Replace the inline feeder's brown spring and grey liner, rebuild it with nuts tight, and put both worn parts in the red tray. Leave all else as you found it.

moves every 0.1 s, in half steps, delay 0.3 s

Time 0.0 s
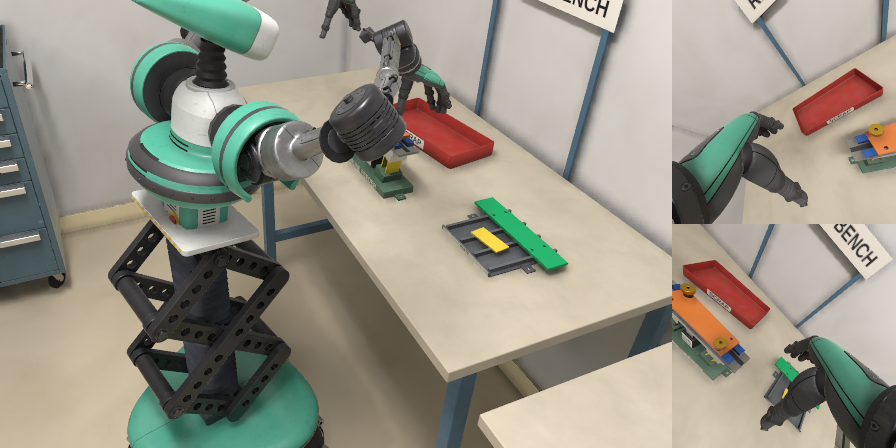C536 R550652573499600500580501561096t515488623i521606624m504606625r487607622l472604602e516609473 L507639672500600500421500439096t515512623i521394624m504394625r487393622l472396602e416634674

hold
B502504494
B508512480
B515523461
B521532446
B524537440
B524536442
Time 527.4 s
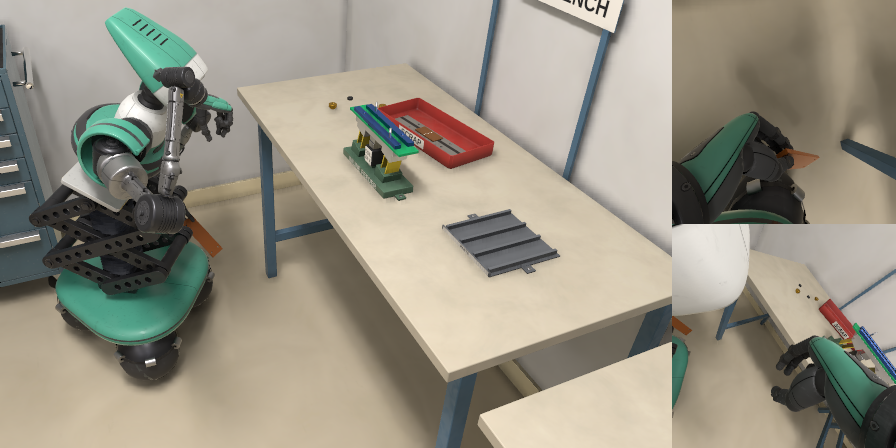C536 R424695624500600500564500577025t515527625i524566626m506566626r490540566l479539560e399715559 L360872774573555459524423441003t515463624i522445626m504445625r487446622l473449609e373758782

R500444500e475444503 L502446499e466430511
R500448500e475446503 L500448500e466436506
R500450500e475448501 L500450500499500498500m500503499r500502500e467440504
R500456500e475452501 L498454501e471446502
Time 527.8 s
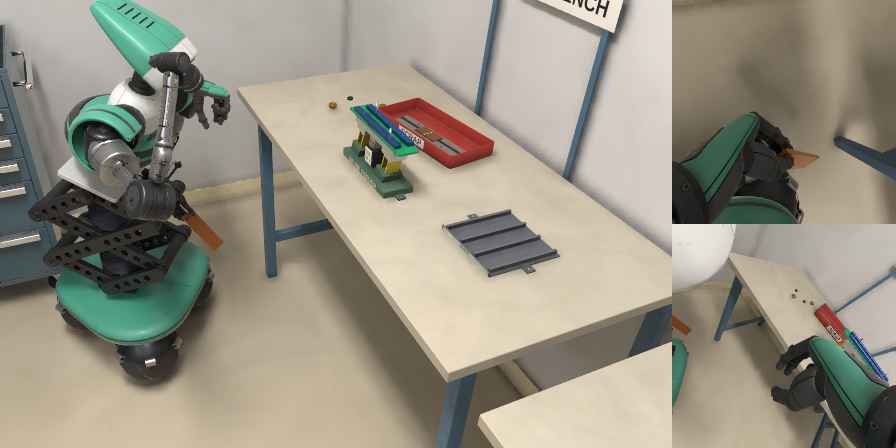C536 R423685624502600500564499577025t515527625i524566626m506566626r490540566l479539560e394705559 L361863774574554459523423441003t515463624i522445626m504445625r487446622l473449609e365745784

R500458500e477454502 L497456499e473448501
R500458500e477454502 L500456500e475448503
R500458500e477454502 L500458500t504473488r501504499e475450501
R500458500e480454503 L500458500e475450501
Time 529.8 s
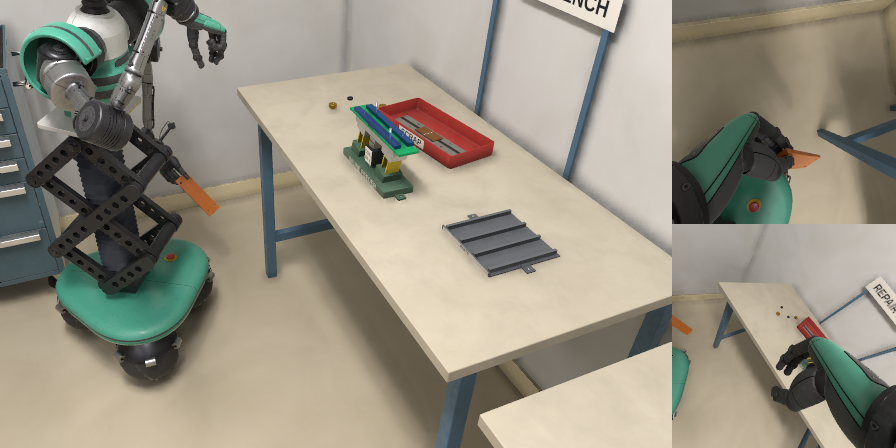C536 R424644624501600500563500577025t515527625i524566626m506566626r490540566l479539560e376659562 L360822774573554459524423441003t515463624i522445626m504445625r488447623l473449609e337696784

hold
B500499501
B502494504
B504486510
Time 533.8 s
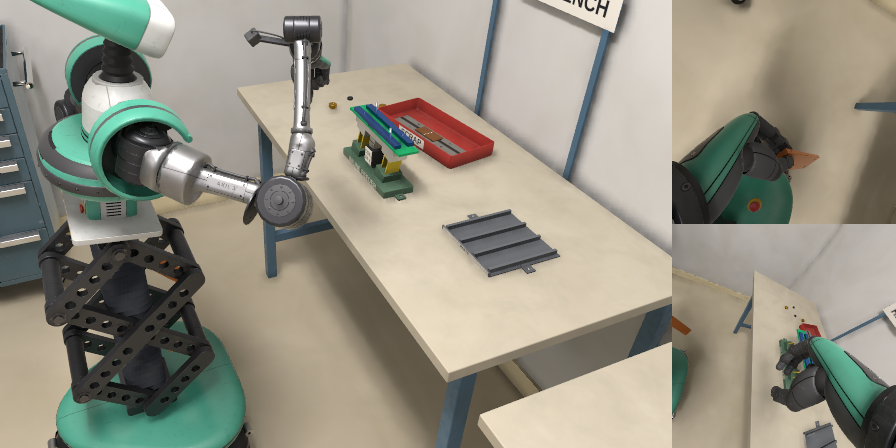C536 R486644568500600500510500600025t515527625i524566626m506566626r490540566l479539560e481659489 L348822654584554508553423464003t515463624i520445626m505445625r487447622l473450609e323695649

R498490530502522499500i500513500m500513500 L545468494517522481500
R500492530502522499500 L548466491514522480500t502475489m500503498
R498492529500522500500 L552462491514522480500
R498490529500524500500 L554460491514522480500
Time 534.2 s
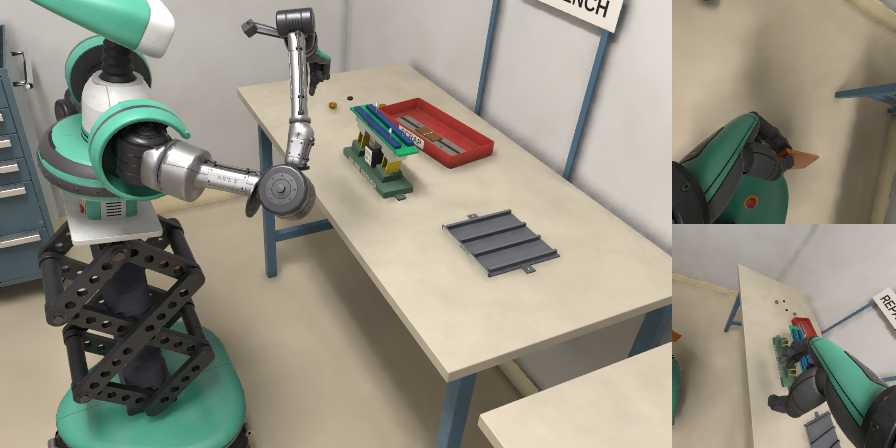C536 R486643573500600500524500597057t515511625i524583626m506583626r490540566l479539560e482654491 L355817654589545501539422451003t515463624i520446626m505445626r487447622l473450609e323695650

R498492530500524500500e505472519 L555460488513522478500
R500492530500522500500e503466508 L557458487513522478500t500476490i500521490
R500490528500522500500 L558454485513522478500
R500490528502522499500 L561450486513520478500
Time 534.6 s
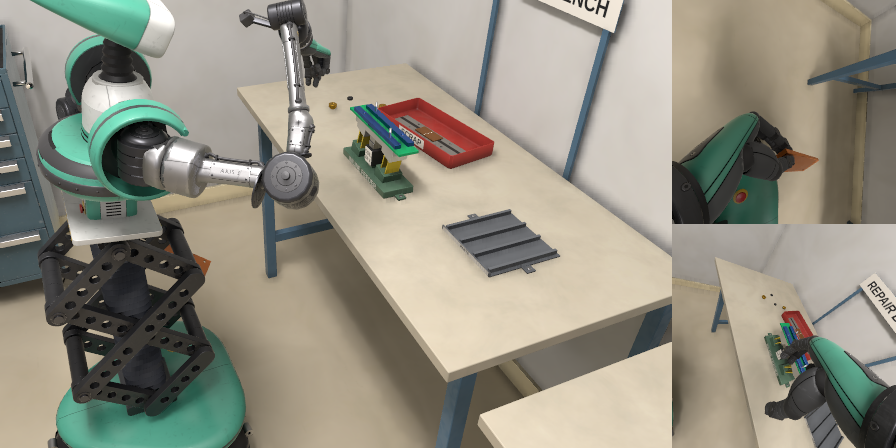C536 R486641579500600500539500592072t515504625i524590626m506590626r490540566l479539560e484651496 L366809651594533490520424438002t516462624i519446626m504445625r487447622l473450609e323694651

R498492529502522499500 L561450486513520478500
R498492529500522500500e500468523 L561448486513520478500
R498490529500522500500e498460518 L561444486513520476500
R498490529500522500500e498464522 L560444484513520476500
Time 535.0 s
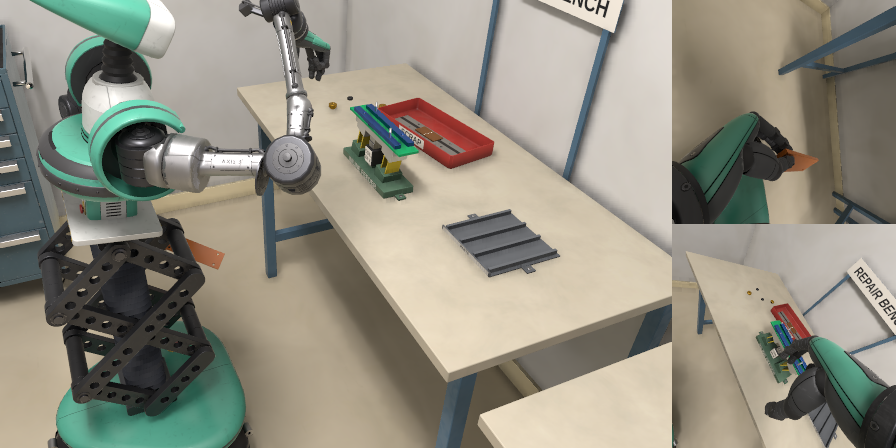C536 R486639585500600500554500584072t515504625i524590626m506590626r490540566l479539560e485644500 L378799648595520478499429430002t516462624i520446626m504445625r487447622l473450609e325693654

R498492529500522500500e497466520 L560442484514518476500
R500492530502522499500e494460519 L558440485515518477500t499476489i499520490
R500492530502524499500e495466521 L558438485515518477500
R498490530500522500500e494464525 L558436485514518476500
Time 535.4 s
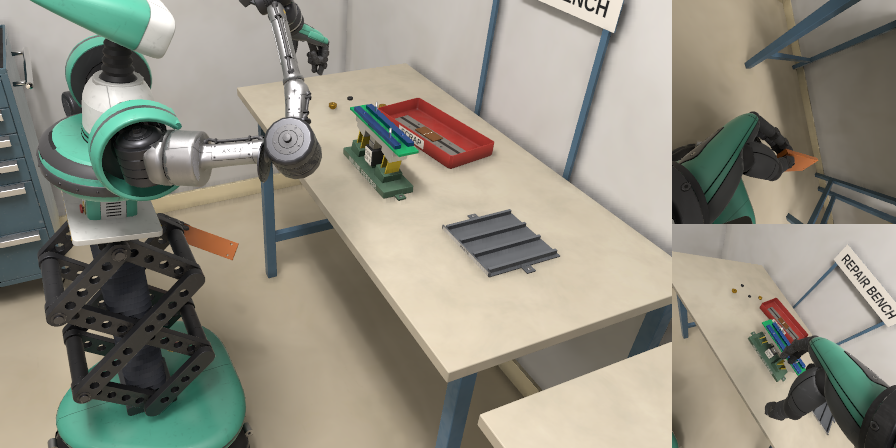C536 R485638591500600500566500575072t515504625i524590626m506590626r490540566l479539560e484638505 L391788644594508466478438425002t516463624i520446626m504445625r487447622l473450609e326692657

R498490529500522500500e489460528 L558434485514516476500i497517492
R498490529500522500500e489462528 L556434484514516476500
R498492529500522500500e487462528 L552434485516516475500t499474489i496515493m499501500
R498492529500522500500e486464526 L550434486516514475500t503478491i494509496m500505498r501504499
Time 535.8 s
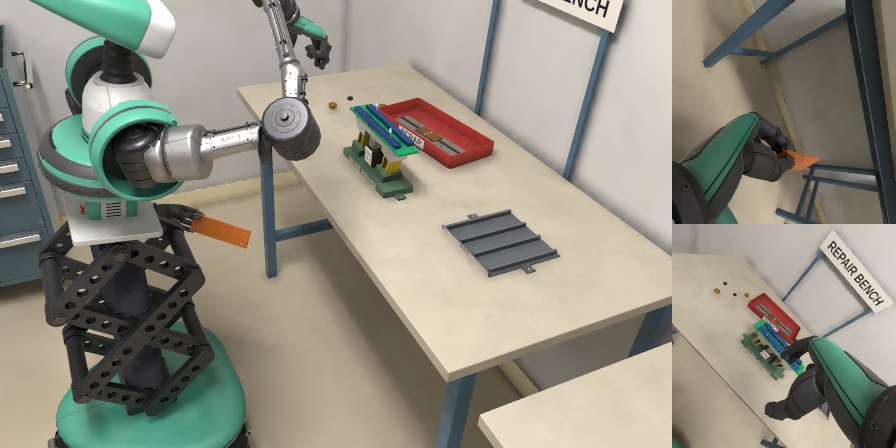C536 R485636598500600500578500563072t515504625i524590626m506590626r490540566l479539560e483630510 L403775641589498454459451423002t516464624i523447625m505446625r487447622l473449609e328689660

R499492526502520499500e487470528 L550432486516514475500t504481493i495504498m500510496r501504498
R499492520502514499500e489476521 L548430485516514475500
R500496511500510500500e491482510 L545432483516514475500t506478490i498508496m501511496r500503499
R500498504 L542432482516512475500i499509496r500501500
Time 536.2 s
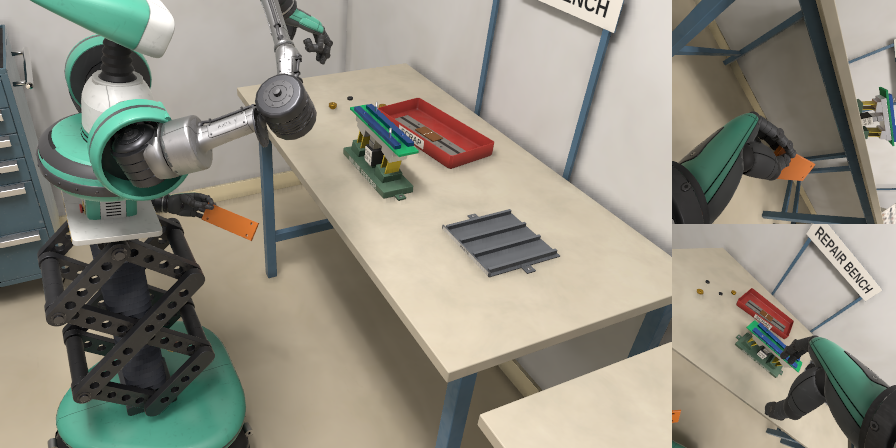C536 R485635603500600499587501550072t515504625i524590626m506590626r490540566l479539560e481622515 L414761637582489444444468424000t512456622i524456622m503442626r487448622l473450609e330688663

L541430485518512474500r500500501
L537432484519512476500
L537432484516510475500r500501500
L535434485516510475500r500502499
